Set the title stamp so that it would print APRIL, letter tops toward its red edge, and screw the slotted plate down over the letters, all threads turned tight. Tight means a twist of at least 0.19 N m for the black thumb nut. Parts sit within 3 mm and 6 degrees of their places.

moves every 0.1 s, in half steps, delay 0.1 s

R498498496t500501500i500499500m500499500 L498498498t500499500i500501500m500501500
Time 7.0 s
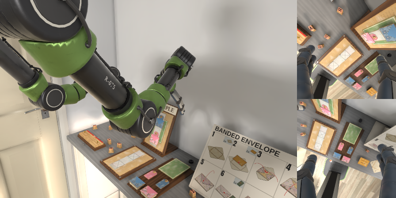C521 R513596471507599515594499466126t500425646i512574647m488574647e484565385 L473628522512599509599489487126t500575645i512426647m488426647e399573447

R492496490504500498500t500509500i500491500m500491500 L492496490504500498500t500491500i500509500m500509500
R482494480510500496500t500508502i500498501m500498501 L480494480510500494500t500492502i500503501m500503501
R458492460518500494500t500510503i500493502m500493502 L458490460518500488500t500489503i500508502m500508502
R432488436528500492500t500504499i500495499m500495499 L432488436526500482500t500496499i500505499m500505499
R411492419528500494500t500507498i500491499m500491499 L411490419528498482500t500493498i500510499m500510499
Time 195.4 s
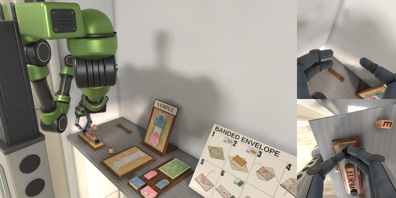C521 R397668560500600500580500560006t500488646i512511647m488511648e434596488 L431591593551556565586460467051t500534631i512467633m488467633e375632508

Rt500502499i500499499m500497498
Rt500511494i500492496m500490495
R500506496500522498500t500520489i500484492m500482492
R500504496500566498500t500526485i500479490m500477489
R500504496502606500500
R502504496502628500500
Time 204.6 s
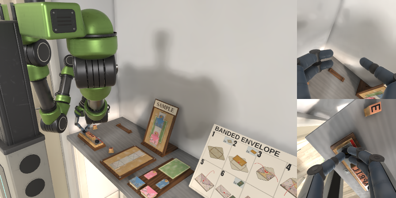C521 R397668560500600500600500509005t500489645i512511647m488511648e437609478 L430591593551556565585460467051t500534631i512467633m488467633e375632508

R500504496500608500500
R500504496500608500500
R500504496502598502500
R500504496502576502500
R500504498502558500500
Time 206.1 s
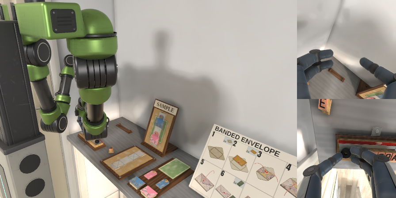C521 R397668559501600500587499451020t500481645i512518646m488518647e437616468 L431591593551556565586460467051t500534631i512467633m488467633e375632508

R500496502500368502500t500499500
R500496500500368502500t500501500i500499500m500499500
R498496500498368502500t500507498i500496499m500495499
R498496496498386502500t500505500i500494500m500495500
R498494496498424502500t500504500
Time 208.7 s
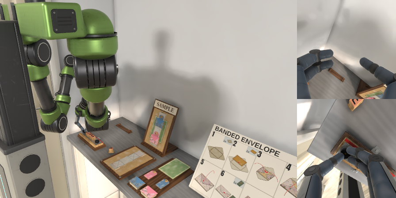C521 R397668560500600500598500482006t500486644i512509647m488509647e438613473 L431591593551556565586460467051t500534631i512467633m488467633e375632508

R496502498500556500500
R496502498502556502500
R496502498502556502500
R496502498502556502500
R496502496500556502500
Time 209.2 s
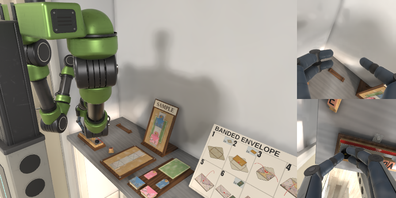C521 R398668560501600500583500444006t500486644i512508646m488511647e437617467 L431591594551556565586460467051t500534631i512467633m488467633e375632508

R494502496500550502500
R494502496502540502500
R494502496502530500500
R492500496502522500500
R492500496502520500500
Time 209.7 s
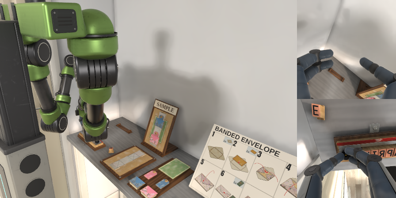C521 R398668560500600500562500421004t500487644i512505646m488512647e436618465 L431591593551556565586460467051t500534631i512467633m488467633e375632508

R492502496502520502500
R492500496500516502500t500519490i500486491m500479490
R492498496t500510495i500496496m500488495
R500498498500496500500t500499500i500509500m500501498
R500500498t500493502i500514501m500506499
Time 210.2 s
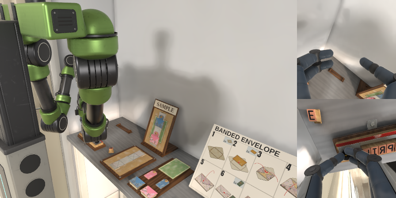C521 R398668560501600500554499416004t500487643i512505645m488513647e436619464 L431591593551556565586460467051t500534631i512467633m488467633e375632508

Rt500492503i500515502m500506500
hold
Rt500498501i500503501m500502501
hold
R500498496502498500500i500499500
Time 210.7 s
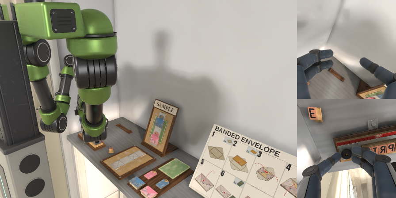C521 R398668560501600500556500417022t500480646i512520647m488519647e436619464 L430591593551556565586460467051t500534631i512467633m488467633e375632508

R498498494500482500500
R498498494500452500500
R498498496500424500500t500503499i500498499m500498499
R500498498500410500500t500506498i500496499m500496499
R500496500500418502500t500501500i500495500m500495500
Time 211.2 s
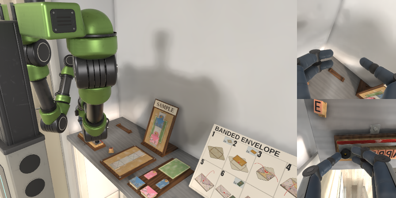C521 R397668559501600500579499438019t500481646i512518646m488518646e437617467 L430591593551556565586460467051t500534631i512467633m488467633e375632508

R500498500500444502500
R500498498500470502500i500496501m500496501
R500502496i500496500m500495500
R500502498500504500500i500495500m500495500
R500502498500520500500i500495500m500494500
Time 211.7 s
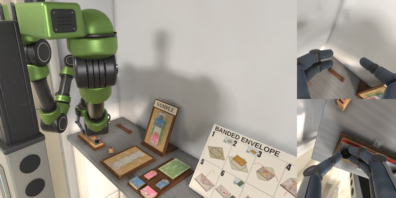C521 R397669560500600500594500467012t500482646i512512647m488511647e438615470 L431591594551556565586460467051t500534631i512467633m488467633e375632508

R500500498500534500500i500495500m500499500
R500500498500540500500i500494500
R498502498500536500500t500498500i500511500m500510499
R498502496502524500500i500514499m500511499
Ri500516499m500511499
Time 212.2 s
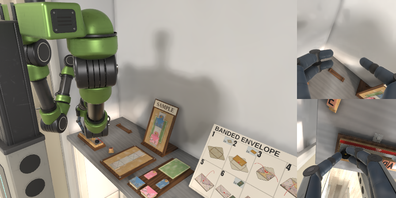C521 R397669560500600500584500446015t500481646i512512647m488514647e437617467 L431591593551556565586460467051t500534631i512467633m488467633e375632508

Ri500506500m500504500
R500492498500500500500t500497499i500502500m500501500
R500482498
R502462494504496500500t500494500i500503500m500504500
R504438488512492504500
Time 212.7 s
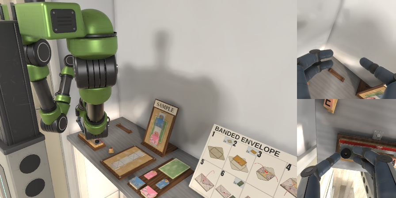C521 R397667560500600500583500444027t500477645i512522646m488521646e437617467 L431591594551556565586460467051t500534631i512467633m488467633e375632508

R508420474524482508500t500495500i500505500m500506500
R514406460538468510500t500497500
R520404448546458510500t500498500i500503500
R520408444546456506500i500502500
R518422452538460504500t500499500
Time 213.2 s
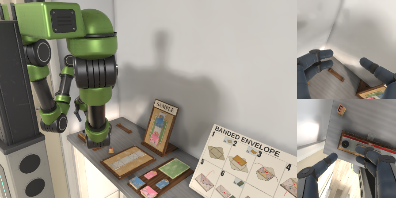C521 R400649553492597524592516464038t500472645i512527647m488527647e443626453 L431591593551556565585460467051t500534631i512467633m488467633e375632508

R512442464526470500500
R508464476516480498500
R504482488
hold
hold
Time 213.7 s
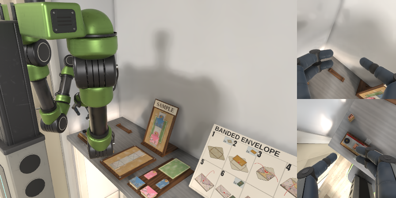C521 R402639548487592537597520484039t500471645i512528647m488528647e445628448 L430591594551556565586460467051t500534631i512467633m488467633e375632508

hold
hold
hold
hold
hold
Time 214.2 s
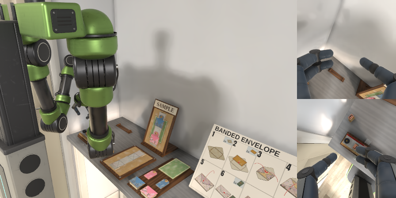C521 R402639548487592537597520484039t500471645i512528647m488528647e445628448 L431591593551556565586460467051t500534631i512467633m488467633e375632508

hold
hold
hold
hold
hold
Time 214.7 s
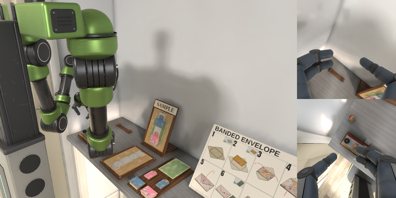C521 R402639548487592537597520484039t500471645i512528647m488528647e445628448 L431591593551556565586460467051t500534631i512467633m488467633e375632508

done
